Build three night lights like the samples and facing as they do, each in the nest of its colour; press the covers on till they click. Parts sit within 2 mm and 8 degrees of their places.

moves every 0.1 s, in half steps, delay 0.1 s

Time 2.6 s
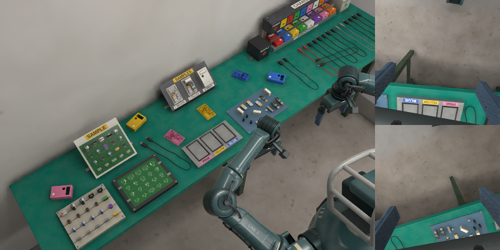C554 R628786465500600500413500451110e697750442 L561808432499600501413500451110e519767372

hold
B503501501
B511502502
B522504505
B534506508
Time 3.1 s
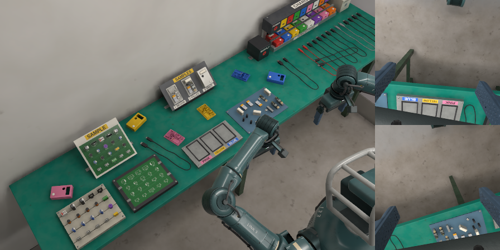C554 R623786469500600500413500450110e694750446 L557807436499600501413500450110e516767374

B544509510
B553511512
B559512513
B564513515
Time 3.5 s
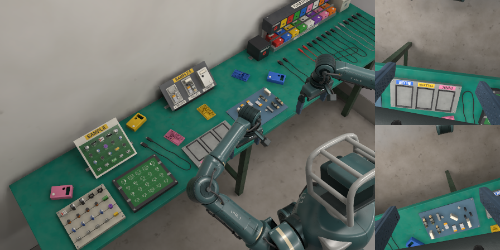C554 R604786486500600500415500447110e677750464 L539808450499600501415500447110e501767386

B567513515
B568514516
B568514516
B564513515
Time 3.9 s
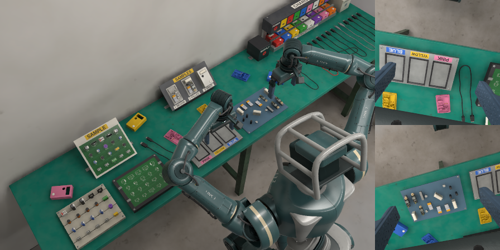C554 R578787506500600500418500443110e652750487 L515808468500600501418500443110e481767402

B560512513
B553510512
B545509510
B535507508
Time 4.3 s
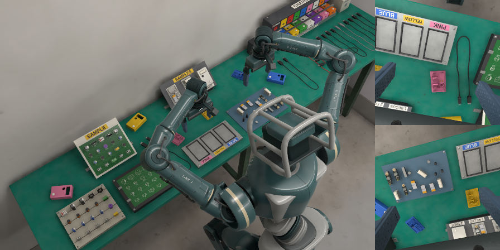C554 R561787520500600500420500441110e633750505 L499808479500600500419500441110e464767414

B525505506
B513502503
hold
hold
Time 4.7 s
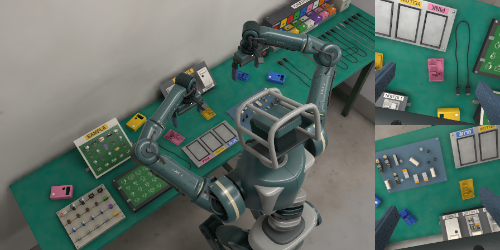C554 R555787524500600500420500440110e626750511 L494808483500600501420500440110e459767418

hold
hold
hold
hold
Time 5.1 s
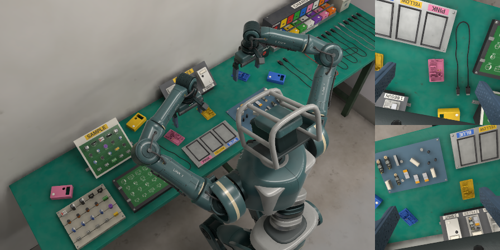C554 R555787524500600500420500440110e627750511 L494808483499600501420500440110e459767418

R508508503 L497512503500498500460
R517516508503500501500e519518514 L491526508500496500460
R533532516506500499500e537534521 L482552514500492500460
R548546521509500501500 L476574521500488500467
R564560527511500500500e570556522 L470596526500484500500
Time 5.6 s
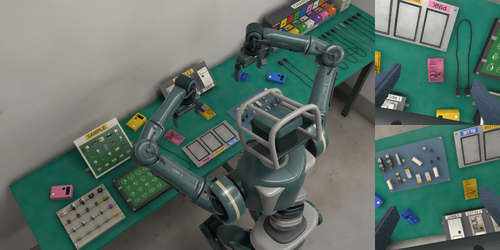C554 R560791526500600503420502440110e634756514 L491815485499600501422500437088e457771419

R575568533512500502500e579570522 L465606530500480500500
R578572534512500502500 L464612533500480500500
R575570533512500502500e574582510 L464612533500480500500
R570566531513500499500e566584506 L468602527500482500500
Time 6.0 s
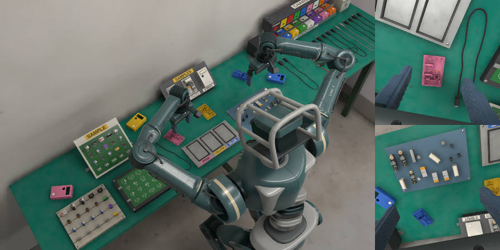C554 R577807534498599513420506440110e650771517 L483840493500600500433500426068e454781424

R567562530511500500500 L473588523500486500500
R565560529511500500500 L481562517502492499500
R564560527511500500500 L489540509502496499500
R559556527511498500500
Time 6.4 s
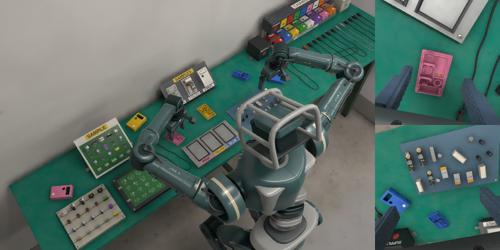C554 R590820540498598521420511441110e662789516 L479854496500600500439500421068e453788426

R554548525509500501500 L498504501
R540536517507500501500 L500500500
R524522511504500500500
R511510504
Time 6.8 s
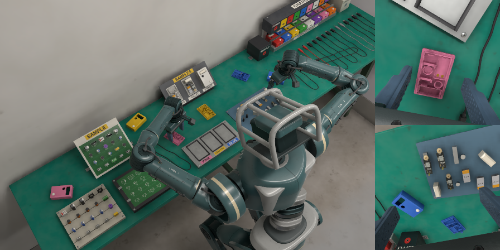C554 R599828544497596526420513442110e669801512 L479855496500600501439501421068e453789426

hold
hold
R500500500
hold
L496508506e505494507
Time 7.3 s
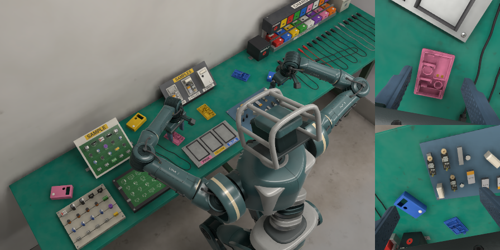C554 R600828544497596526420514442110e669802512 L478855496500600500439501421068e453789426

L491518510499500503500e505502511
L486526517e505514515
L484532518e505518515
L490532513
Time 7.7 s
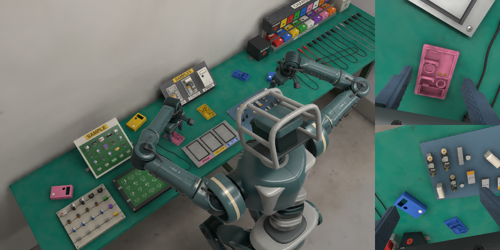C554 R600828544497596526420514442110e669802512 L476861500499600500439499421068e454790429

L497528503
L500522500
L500518500
L500510500
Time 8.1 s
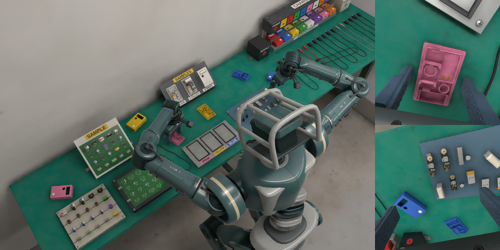C554 R600828544497596526420514442110e669802512 L476865500499600500439499421068e454793430

L500504500
hold
hold
L500500500500500500483
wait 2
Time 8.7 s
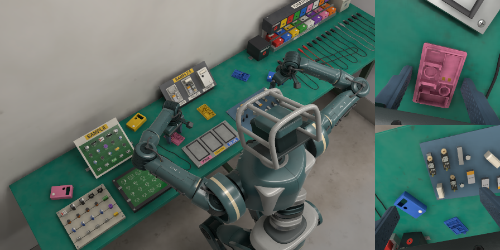C554 R600828544497596526420514442110e669802512 L475865500499600500439500421055e454793430

hold
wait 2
L500490500500500500497
L500476500
L502452499500502500500
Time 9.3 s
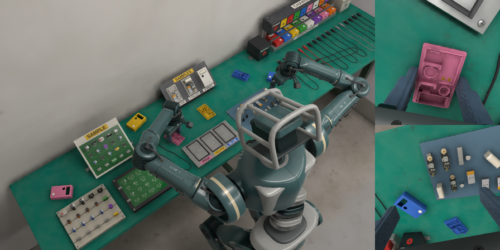C554 R600828544497596526420514442110e669802512 L475864500499600500439499421053e454792430

L505432496500506500500
L523422483500510500500
L546428465500514500500
L569450448500518500500
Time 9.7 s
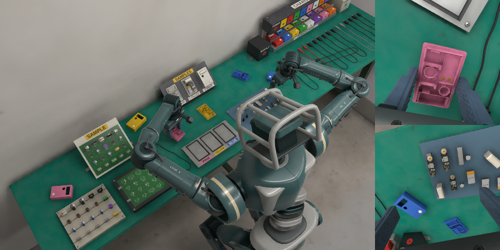C554 R600828545497596526420514442110e669802512 L479850498499600500435500424053e454785427

L582476438500518500500e499470478
L587506434500518500500e502480488
L582526438499518498500
L561548454497516499500
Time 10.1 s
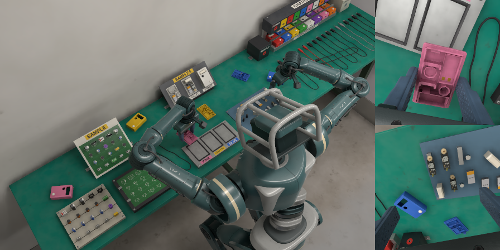C554 R600828544497596526420514442110e669802512 L496847485498600501425499433053e454781424

L538558473499512498500
L520550485499508498500
L508534492
L502516499500502500500
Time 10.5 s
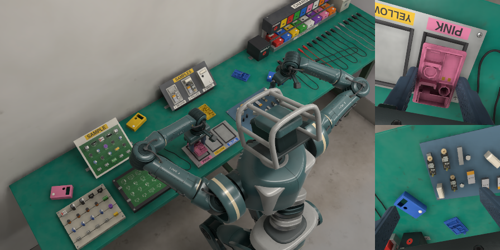C554 R600828544497596526420514442110e669802512 L503858479499600500420500439053e454786426

hold
L500500500
hold
hold
L500504500
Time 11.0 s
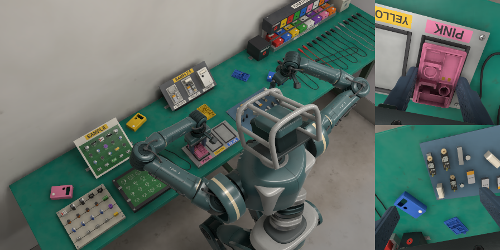C554 R600828544497596526420514442110e669802512 L503859479499600500420500440053e454786426

L500510500
L500514500498502501500
L500512500
L500508500
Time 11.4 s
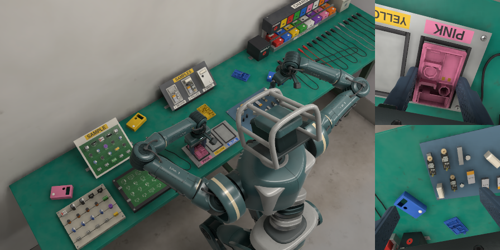C554 R600828544497596526420514442110e669802512 L503861479499600500420499441053e454787427

hold
L500500500
hold
L500500500500500500507
hold
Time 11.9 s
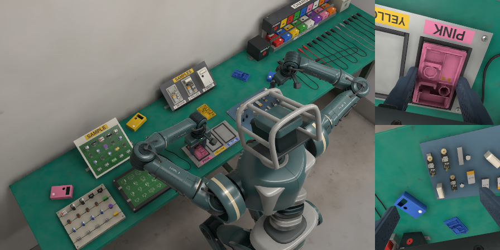C554 R600828544497596526420514442110e669802512 L503861479499600500420499441060e454787427

hold
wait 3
L500488500
L497472499
L494446496e501468482
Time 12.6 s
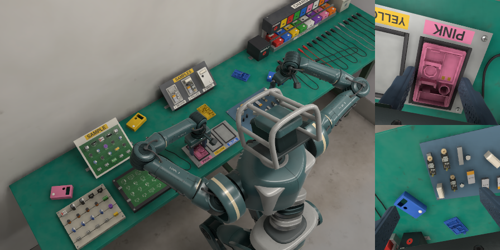C554 R600828545497596526420514442110e669802512 L503860480499600500420499441060e454786426

L484430487501500502500
L462424468502500506500
L438430446503500507500
L422448429504500509500
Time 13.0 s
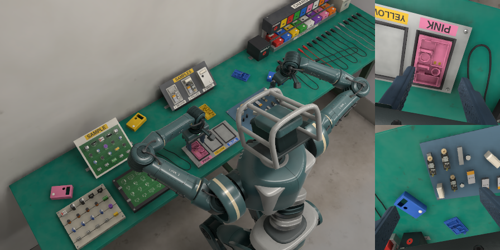C554 R600828545497596526420513442110e669802512 L497846475496600501420498441060e451779414

L415464424503500512500e474500385
L409478421502500510500e481512380
L409484421502500510500
L415492424504500509500
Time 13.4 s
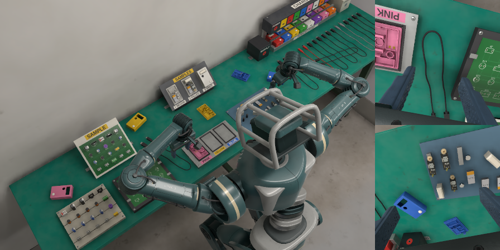C554 R600828544497596526420513442110e669802512 L477838457489599504420494440060e446782389

L420494430504500509500
L423496433501500508500
L424496435502500510500
L424496435502500510500
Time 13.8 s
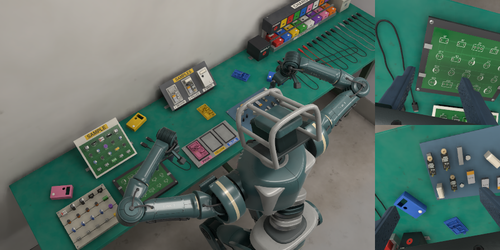C554 R600828544497596526420513442110e669802512 L463837444484598507420491440060e448792368

L424494435502500510500
L428494440504500509500
L437496444503498507500
L451498458501498506500
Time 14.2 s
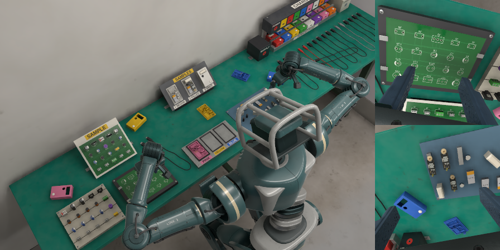C554 R600828544497596526420513442110e669802512 L448836431478597510421488440060e453803352

L469498474500500504500
L486500488
hold
hold
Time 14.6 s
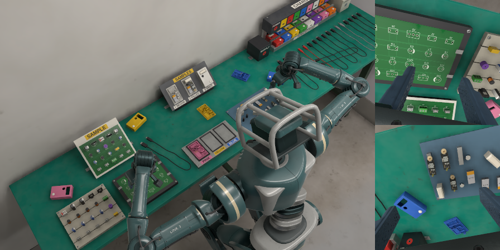C554 R600828544497596526420513442110e669802512 L442836426476596510421486440060e455805349

L500500500
hold
R497500499
R490500498499500503500
R480500493497502508500
R470498487493504514500
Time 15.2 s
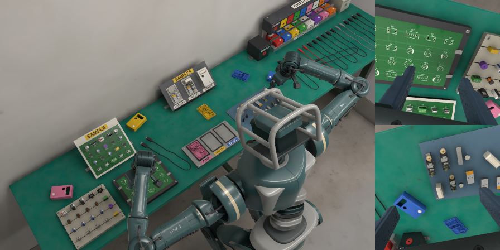C554 R598828544495597525419511442110e669801512 L442836426476596510421486440060e455805349

R460496483491506519500
R448494476488506523500
R437494470483508527500
R430490463478510529500
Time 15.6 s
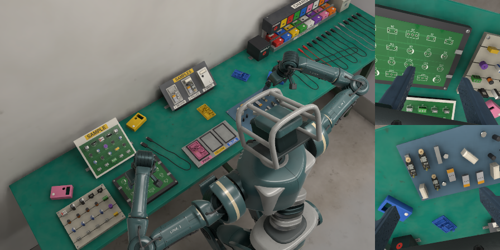C554 R589827540483597519417496445110e667798514 L442836426475596510421486440060e455805349

R422484455473514533500
R415476450468516536500
R407470442461520536500
R404460435453522538500
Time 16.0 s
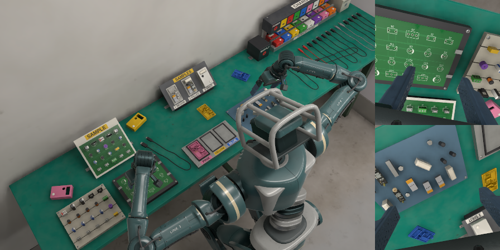C554 R570823529459591499416462460110e663794516 L442836426475596510421486440060e455805349

R399450428445526539500
R398438426437530536500
R398428426429532533500
R399416428419536530500e468472516
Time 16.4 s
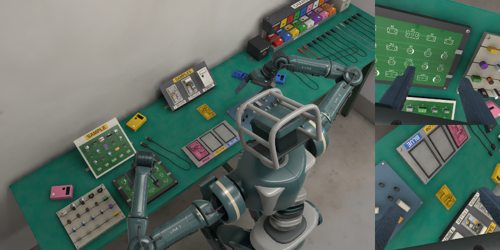C554 R552813515438575477424435494110e657789520 L442836426475596510421486440060e455805349

R403406437412538527500
R405398447401540523500
R407396462394540517500
R411396480387540512500
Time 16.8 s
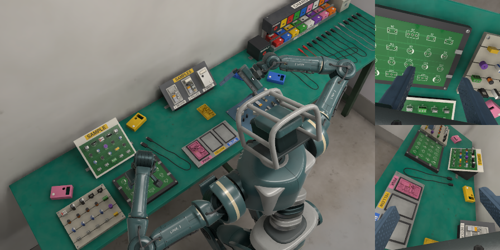C554 R529791502417536458445446563110e649784524 L442836426475596510421486440060e455805349

R414400498381540508500
R417412519376542501500
R421428539373542498500
R427446553371542495500
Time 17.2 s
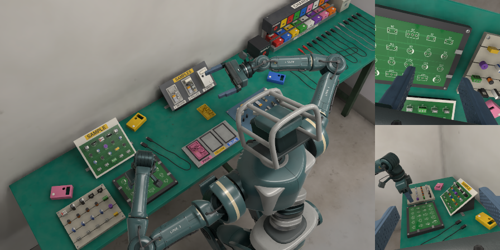C554 R514774503406504466466508594110e639780528 L442836426475596510421486440060e455805349

R435468567369542493500
R444490577368544492500
R453512583368546492500
R466532582368548492500
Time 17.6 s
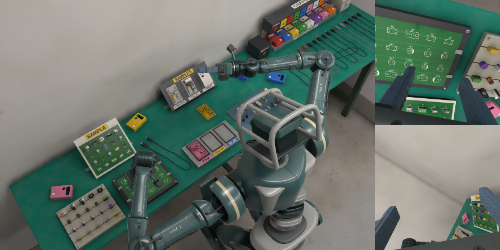C554 R501769517400493499494585552110e628779530 L442836426475596510421486440060e455805349

R478550575368550492500
R492564562374552491500
R505576548380556491500e456512510
R516586532386558488500e461514510
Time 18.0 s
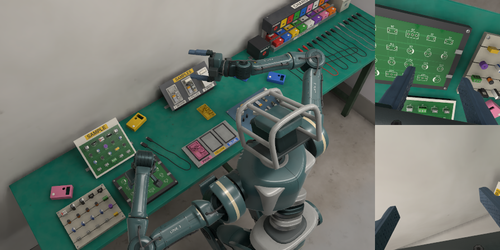C554 R497779532407516533502593462110e619780533 L442836426475596510421486440060e455805349

R527590517392558486500e462514508
R536588498400558484500e465510504
R543584479409558481500e467510503
R551578467418556477500e467512503
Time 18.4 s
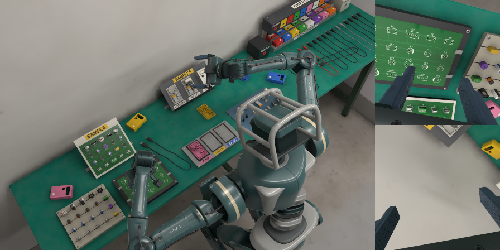C554 R503798534427555541481541411110e612783534 L442836426476596510421486440060e455805349

R556568458429554472500e468510503
R558558453437550470500e470510502
R558546449445546467500e470512502
R559536450453542468500e475514502
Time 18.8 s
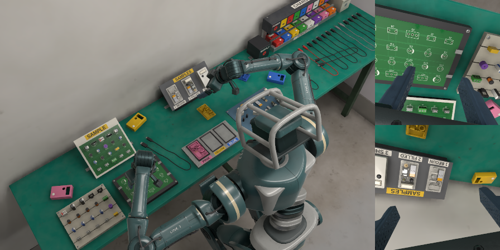C554 R516812523458587525448499415110e607786535 L442836426475596510421486440060e455805349

R557526451462538466500e477510501
R555516457469532468500e480508500
R551510461474526470500e483510501
R545506468480522474500e485508500
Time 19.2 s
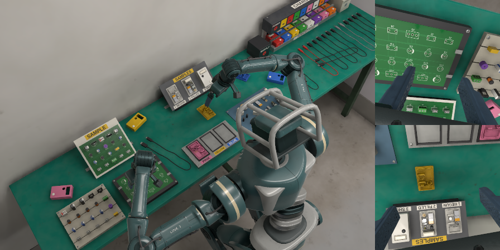C554 R526816515480597511430494429110e602788535 L442836426476596510421486440060e455805349

R536500473484518479500e487504499
R530498478488514481500e489506500
R523498483491510484500e492508501
R516500491495506489500
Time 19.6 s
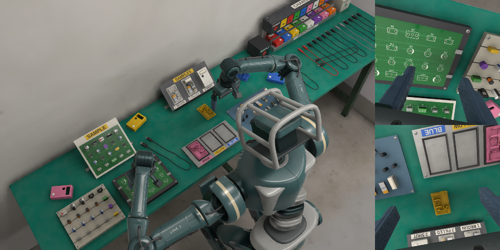C554 R534816509497600501421499439110e600789535 L442836426475596510421486440060e455805349

R508500494498502494500
hold
hold
R499500503500500500460
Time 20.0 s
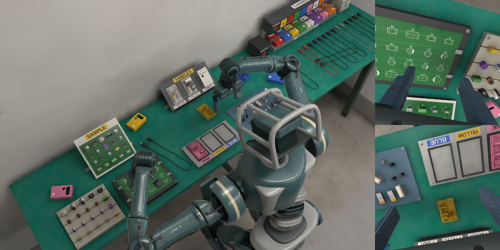C554 R535816509500600500420500440110e600789535 L442836426476596510421486440060e455805349

R495508509500500500460e504494498
R489520516500500500461e507486497
R478538529e507484497
R467556545e498500501
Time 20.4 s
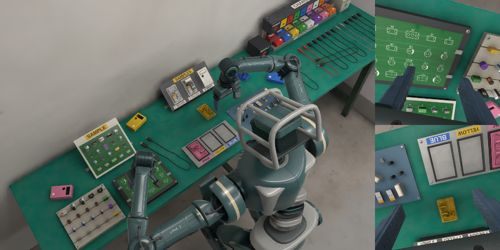C554 R533820512500600500420500440079e601787534 L442836426476596510421486440060e455805349

R458572559
R452584566
R452590564
R455592558503498501500
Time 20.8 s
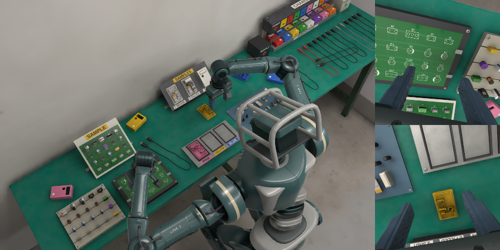C554 R524834523500600499420500440067e596794535 L442836426475596510421486440060e455805349

R464588548
R474580535
R485558520e491522499
R493538509
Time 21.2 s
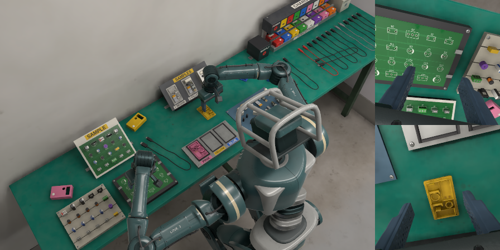C554 R518852532500600500420500439067e592802535 L442836426475596510421486440060e455805349

R497518503
hold
hold
hold
